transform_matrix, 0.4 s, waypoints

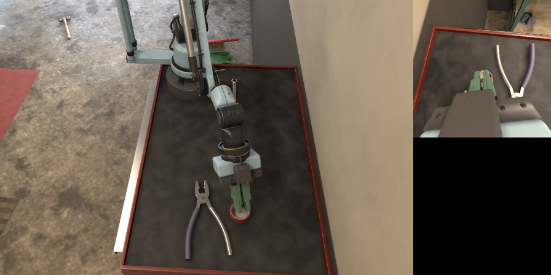R 447 152 54, 54 18 -82, 32 -95 0, 9. Camera 776 86 747, -60 -3 -80, -5 100 0
matrix: 0.778 0.316 0.543 0.447 0.261 -0.949 0.179 0.152 0.572 0.002 -0.820 0.054; gripper: 0.009

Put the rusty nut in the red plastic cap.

matrix: 0.776 0.323 0.542 0.448 0.267 -0.946 0.183 0.151 0.572 0.002 -0.820 0.039; gripper: 0.000
